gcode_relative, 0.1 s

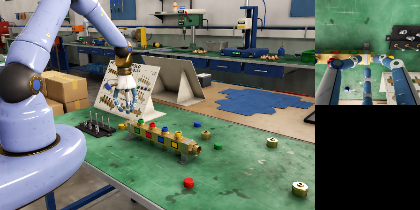R 517 130 137, 0 0 -100, 50 86 -1, 31, tips 0 -24 147, 20 12 146, -21 12 147. Base. Camera -203 -758 506, 68 67 -30, 69 -72 -3

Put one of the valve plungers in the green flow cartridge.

G91 G1 X-2.2 Y21.8 Z-0.3 A0.0 B0.0 C0.0 S31.2
